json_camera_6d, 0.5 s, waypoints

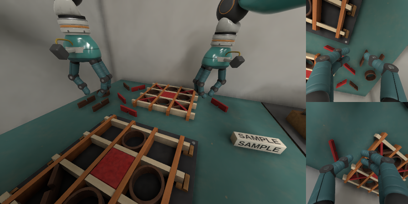R 193 -34 389, -4 87 49, -97 8 -22, 18, tips 0 -18 146, 12 17 146, -12 17 146. L -183 -36 337, -1 86 51, -99 -6 9, 33, tips 0 25 145, 12 -25 147, -12 -25 147. Base. Head 10 30. Camera 1059, 0 -87 -50
{"right": {"position": [0.193, -0.034, 0.389], "rotation": [0.236, 0.486, -0.842, -0.971, 0.083, -0.224], "gripper": 0.018, "thumb": [0.000, -0.018, 0.146], "index": [0.012, 0.017, 0.146], "middle": [-0.012, 0.017, 0.146]}, "left": {"position": [-0.183, -0.036, 0.337], "rotation": [-0.111, 0.505, -0.856, -0.994, -0.062, 0.093], "gripper": 0.033, "thumb": [0.000, 0.025, 0.145], "index": [0.012, -0.025, 0.147], "middle": [-0.012, -0.025, 0.147]}, "base": [0.000, 0.000, 0.000], "head": [0.170, 0.525]}

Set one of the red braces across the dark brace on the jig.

{"right": {"position": [0.264, -0.034, 0.413], "rotation": [0.260, 0.485, -0.835, -0.964, 0.091, -0.248], "gripper": 0.018, "thumb": [0.000, -0.018, 0.146], "index": [0.012, 0.017, 0.146], "middle": [-0.012, 0.017, 0.146]}, "left": {"position": [-0.183, -0.036, 0.337], "rotation": [-0.111, 0.505, -0.856, -0.994, -0.062, 0.093], "gripper": 0.033, "thumb": [0.000, 0.026, 0.145], "index": [0.012, -0.025, 0.147], "middle": [-0.012, -0.025, 0.146]}, "base": [0.000, 0.000, 0.000], "head": [0.170, 0.524]}
